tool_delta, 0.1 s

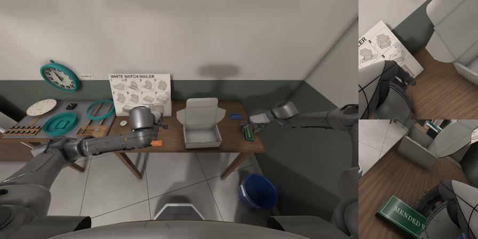R 472 660 474, 0 100 0, -98 0 20, 59, tips 13 14 134, 25 88 135, 7 89 135, -11 89 131. L -108 524 391, 0 100 0, -12 0 -99, 74, tips 9 10 133, 17 -112 134, 6 -47 80, -11 -43 72. Base. Head 0 49. Camera 1478, 0 75 66, 100 0 0

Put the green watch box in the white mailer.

R500500500500500500498t500500500i500499500m500498500r500499500 L500500500500500500499t500500500i500500500m500500500r500500500 B500500500
